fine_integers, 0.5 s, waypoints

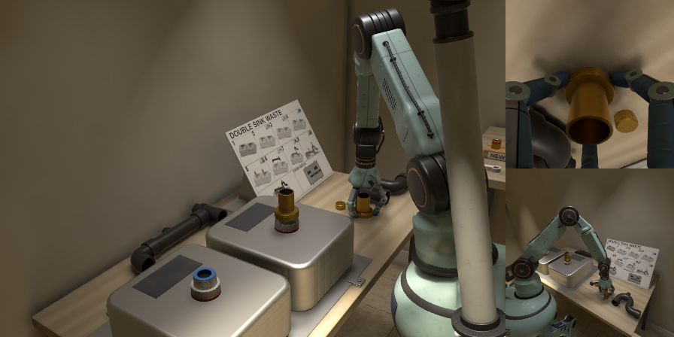R 190 -394 11, 0 0 -100, 100 3 0, 57, tips 0 -36 147, 32 19 146, -32 18 147. Base. Camera -51 947 725, 38 -84 -39, -92 -39 -5
19039,-39398,1097,21802,22537,10,5723,0,-3602,14687,3188,1870,14646,-3193,1842,14651,0,0,0

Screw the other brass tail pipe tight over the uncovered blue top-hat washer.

19015,-39355,1112,21804,22537,10,3522,0,-852,13644,130,98,13180,-130,78,13189,-11,6,1
